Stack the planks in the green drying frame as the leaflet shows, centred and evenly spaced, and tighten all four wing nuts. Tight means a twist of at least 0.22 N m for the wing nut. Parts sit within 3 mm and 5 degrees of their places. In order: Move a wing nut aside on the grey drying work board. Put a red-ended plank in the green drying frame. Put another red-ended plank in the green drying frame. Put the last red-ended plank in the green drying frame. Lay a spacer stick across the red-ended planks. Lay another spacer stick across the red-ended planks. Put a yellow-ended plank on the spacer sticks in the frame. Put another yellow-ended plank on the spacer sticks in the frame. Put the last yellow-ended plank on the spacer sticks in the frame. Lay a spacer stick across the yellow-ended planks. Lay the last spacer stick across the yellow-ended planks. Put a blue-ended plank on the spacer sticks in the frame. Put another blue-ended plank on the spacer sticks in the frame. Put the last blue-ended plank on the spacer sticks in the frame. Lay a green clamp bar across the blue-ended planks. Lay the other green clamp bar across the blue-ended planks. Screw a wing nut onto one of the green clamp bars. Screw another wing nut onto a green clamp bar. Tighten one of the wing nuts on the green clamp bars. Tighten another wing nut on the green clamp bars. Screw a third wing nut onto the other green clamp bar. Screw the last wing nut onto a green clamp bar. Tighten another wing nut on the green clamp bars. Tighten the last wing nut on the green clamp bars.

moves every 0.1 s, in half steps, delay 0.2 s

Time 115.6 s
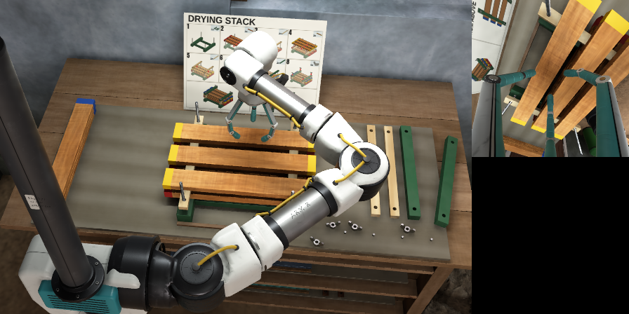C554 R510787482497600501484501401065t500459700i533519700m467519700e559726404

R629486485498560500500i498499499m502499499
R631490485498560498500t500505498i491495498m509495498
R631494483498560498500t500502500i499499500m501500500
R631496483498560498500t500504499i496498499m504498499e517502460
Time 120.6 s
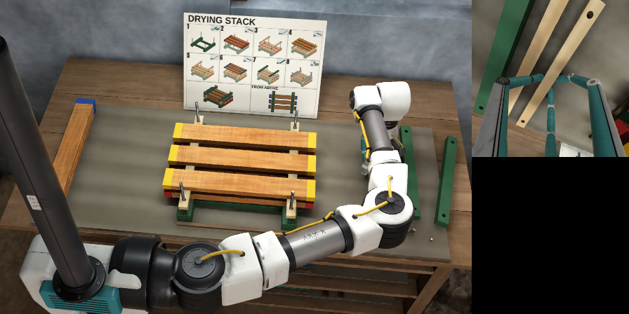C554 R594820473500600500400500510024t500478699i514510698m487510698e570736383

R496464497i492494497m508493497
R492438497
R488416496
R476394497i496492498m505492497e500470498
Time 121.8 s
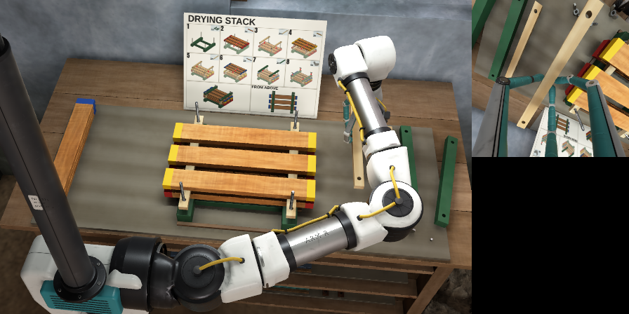C554 R574782473501600500400501510020t500478699i510510697m491510697e571726381

R369470497
R368480494
R368490494
R367496496
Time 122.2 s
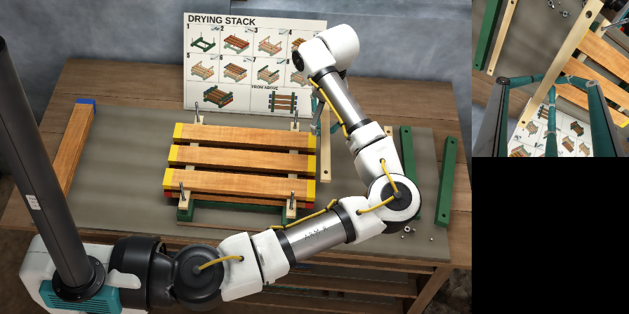C554 R551775472501600500400501510020t500478699i510510697m491510697e569723383

R365496496e483488538
R365496496
R367496496
R367496496
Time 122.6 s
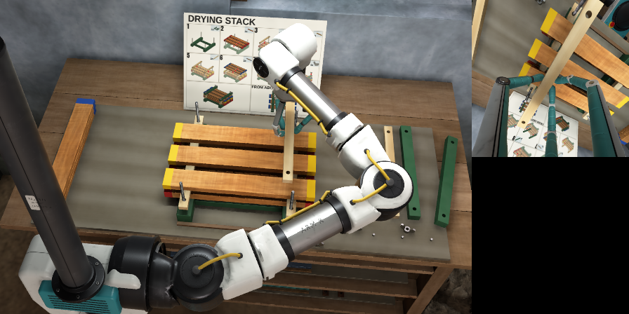C554 R528775472501600500400501510020t500478699i510510697m491510697e567722390

R366498494
R366498494e464486556
R365498496e455484563
R367498496e451480562
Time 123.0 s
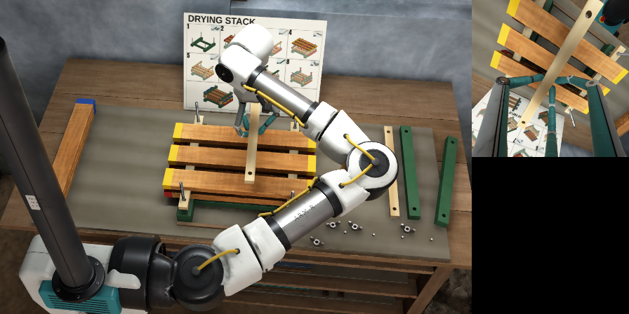C554 R505775472501600500400501510020t500478699i510510697m491510697e561719400

R369500497
R376498495
R386500495
R404502495
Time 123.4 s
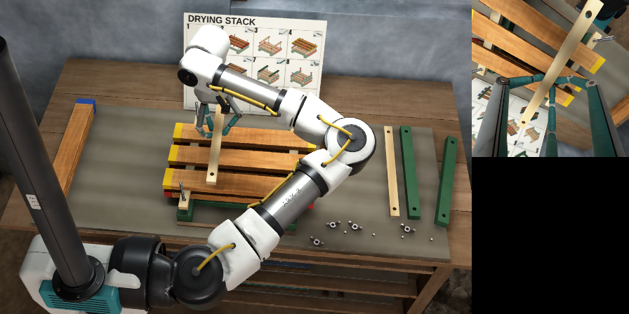C554 R481775471501600500400501510020t500478699i510510697m491510697e552715412

R422502496
R444504497
R462504497
R478504497
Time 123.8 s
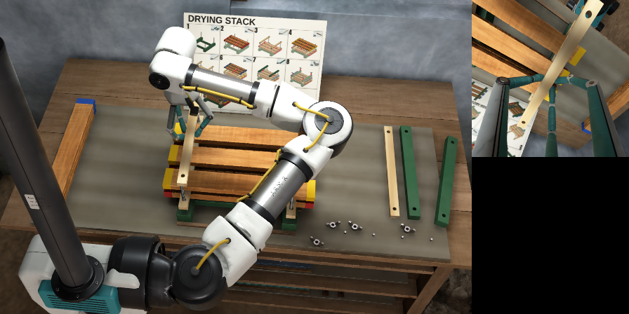C554 R465776471501600500400501510020t500478699i510510697m491510697e542714422

hold
hold
Rt500512497i495493498m503492498
hold
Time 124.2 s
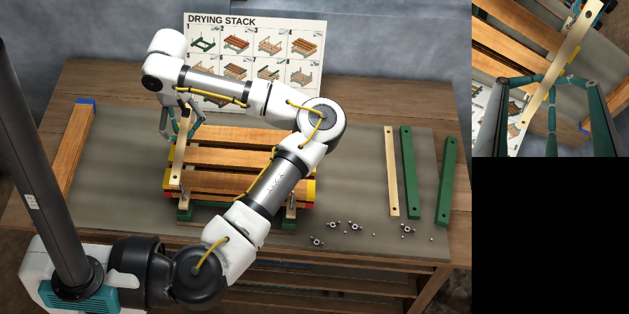C554 R461777471500600500400500510020t500478699i510510697m491510697e539714424

hold
hold
R500498500
R504500501498500498500
R506502499499502496500
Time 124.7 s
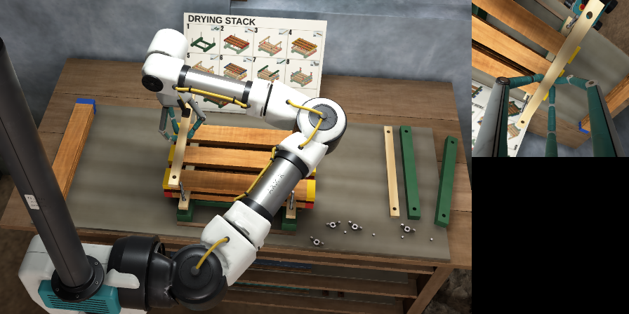C554 R461777471500600500400500510020t500478699i509510697m490510697e539714424

R506504499499502494500
R508504499499502494500e498494500
R508504499499502494500
R508504497
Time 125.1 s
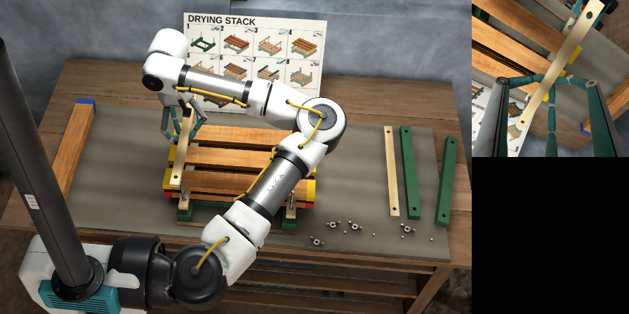C554 R463778471502600499401502511020t500478699i509510697m490510697e539715424

R506506497i497493498m504493498
R504508499
R502510498
R498510498
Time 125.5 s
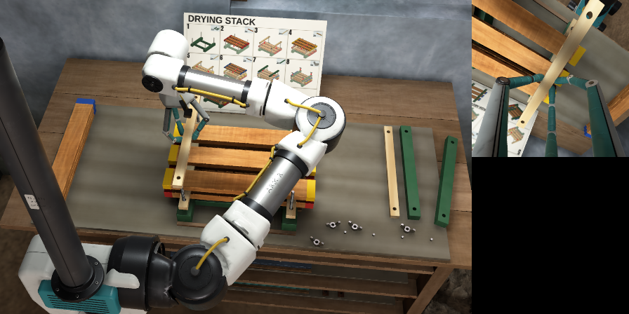C554 R465779471504600498401504511020t500478699i509510697m490510697e539714424

R498510498
R498510498
R498510498
R496508497
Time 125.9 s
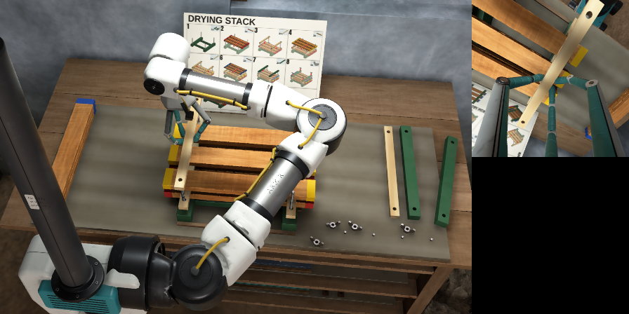C554 R465781471504600498401504511020t500478699i510510697m491510697e540715424

hold
hold
hold
hold
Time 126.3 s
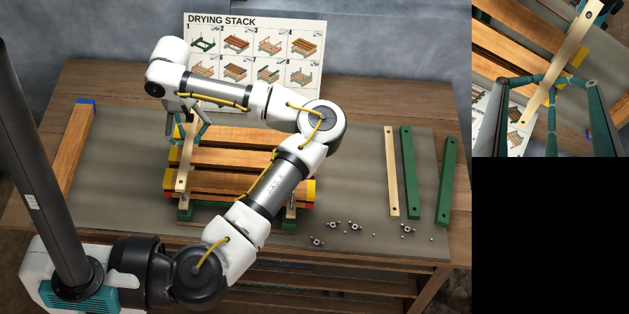C554 R465783471504600498401505511020t500478699i510510697m491510697e540716424

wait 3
R498508500
R498520498
R498534498
R498538498
R498540498
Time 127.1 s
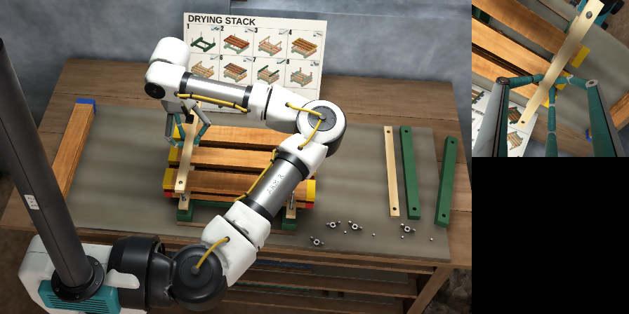C554 R465785471504600498401504511020t500478699i510510697m491510697e540717424

R498536498
R498528498500500500500
R498522498
R498516500
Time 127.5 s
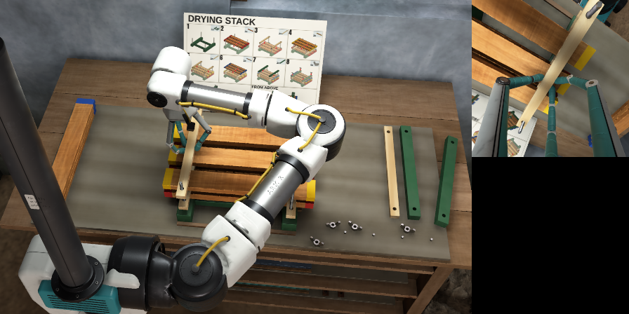C554 R465792471504600498401505511020t500478699i510510697m491510697e540721425

R496512497
hold
R496500497
hold
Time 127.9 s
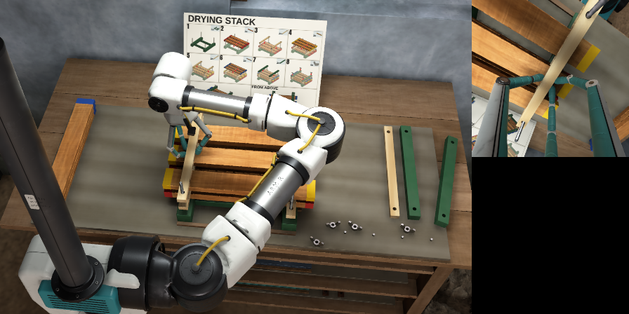C554 R465796471504600498401504511020t500478699i510510697m491510697e540723425

hold
Rt500506498i498497499m502496499
R498496498t500500501i499500500m500500501
Rt500499500i501500500m499500500
R498494498t500499500i502501500m498501500
R498484498t500498499i503501500m498501499
R502468498500502500500t500498500i503501500m497501500e503482494
R526452499500516500500t500493500i510504501m489504501e517472480
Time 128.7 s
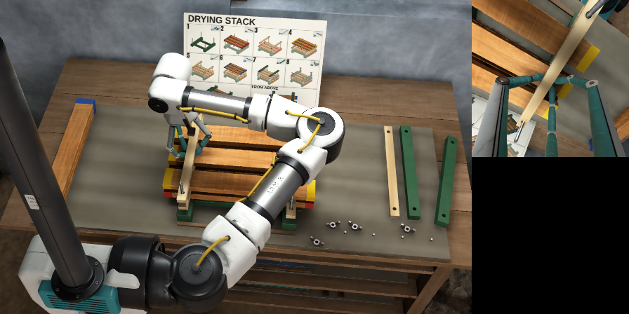C554 R465796471504600498401504511023t500476700i510511697m490511697e540723425

R555446499500532500500t500495500i511503502m488503502
R591452498500552500500t500497500i510502502m490502502
R613464499500566500500i506500501m495501501
R627474499500576500500m497500501
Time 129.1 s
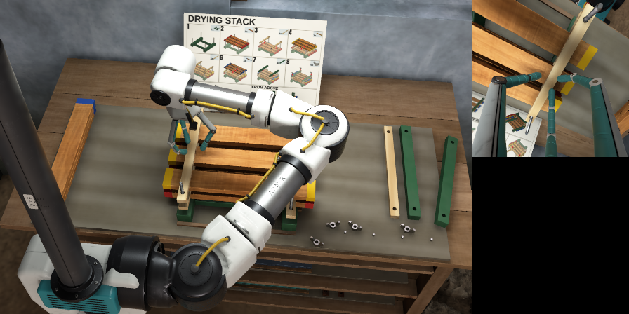C554 R469789471504600498402504520040t500470699i519515698m480515698e543719422

R631482499500578500500
R633488500502578500500e559504423
R633490498502578500500i501500500
R632492497502580500500
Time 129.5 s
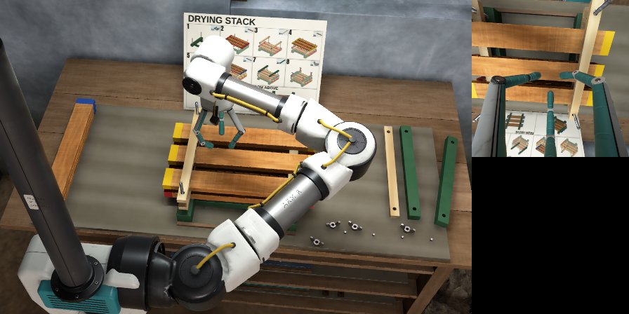C554 R491784471502600497419504559046t500470699i525515699m474515700e554719409

R632494497500580498500
R631496499500578498500
R631498499500578498500e530508441
R632498497502578498500
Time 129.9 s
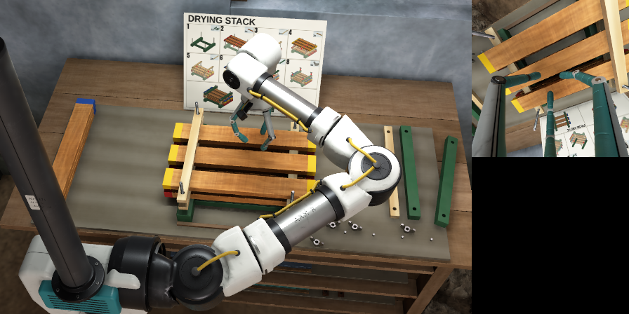C554 R515783471500600497457503590047t500470699i526515699m474515700e564720396

R632496497502578498500
R632498497500578498500
R633498498500578498500
R632500497500578498500
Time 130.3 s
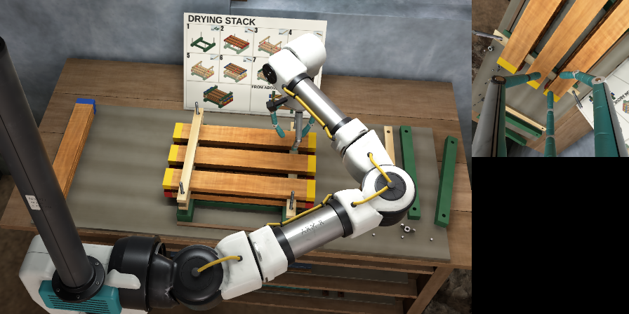C554 R538783471498600498503502600047t500470699i526515699m474515700e568722386

R632500497503578496500e509502481
R631504499501578496500
R629510499501578496500
R627518499501578496500
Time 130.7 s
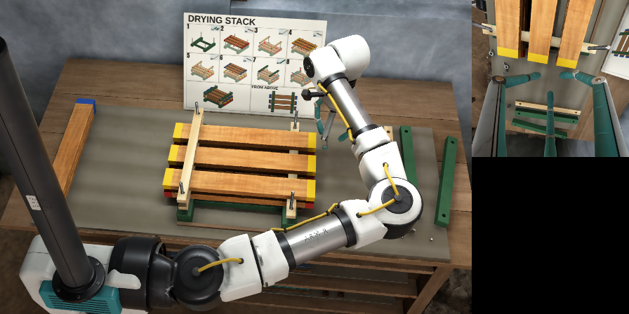C554 R562783471498600498550503587047t500470699i526515699m474515700e570724381

R628528497501578496500
R624540496501578496500
R615554497501578496500e490514527
R599572497501578496500e489518535
